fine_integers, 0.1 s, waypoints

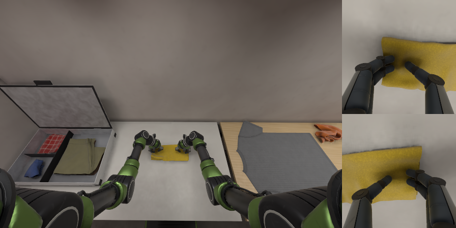R 502 -92 23, 0 0 -100, 0 -100 0, 30, tips 0 -24 145, 12 23 146, -12 23 147. L 508 119 22, 1 -1 -100, -1 -100 0, 20, tips 0 21 145, 12 -17 146, -12 -16 145. Base. Head 0 52. Camera 109 0 1003, 62 0 -79, 0 -100 0
50223,-9214,2263,-31368,-36,12,3008,0,-2408,14512,1151,2310,14633,-1152,2310,14662,50786,11866,2184,31366,-101,95,2043,0,2063,14475,1152,-1741,14551,-1151,-1640,14533,0,0,0,15,9059

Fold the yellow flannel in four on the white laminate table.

50215,-9190,2152,-31380,161,10,3090,0,-2397,14591,1151,2464,14736,-1151,2419,14648,50777,11872,2208,31371,-160,73,2250,0,2040,14466,1151,-1843,14605,-1151,-1694,14580,-5,-69,1,24,9064
